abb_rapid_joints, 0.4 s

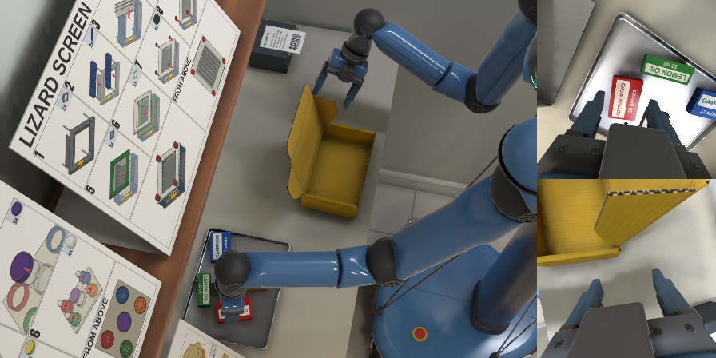R joints 12 1 112 29 -100 -98, 484 -194 979, 28 43 -86, 95 0 31, 76. L joints 19 26 75 0 -95 3, 587 394 937, 10 4 -99, 38 -92 0, 65. Torso joints 777. Base. Camera 320 836 2506, 15 -44 -89, -96 -26 -3
T_ROB_R: MoveAbsJ [12.4,1.2,112.1,29.5,-100.2,-97.8], vmax, fine, tool0;
T_ROB_R: g_MoveTo 76.3;
T_ROB_L: MoveAbsJ [19.4,26.3,75.1,-0.1,-95.1,3.1], vmax, fine, tool0;
T_ROB_L: g_MoveTo 64.8;
Set_torso [777.3];
Set_base [0.0,0.0,0.0];

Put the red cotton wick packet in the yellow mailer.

T_ROB_R: MoveAbsJ [12.5,1.1,112.2,29.5,-100.2,-97.8], vmax, fine, tool0;
T_ROB_L: MoveAbsJ [19.4,26.0,70.9,-0.2,-90.6,3.9], vmax, fine, tool0;
Set_base [-0.1,-0.1,0.0];
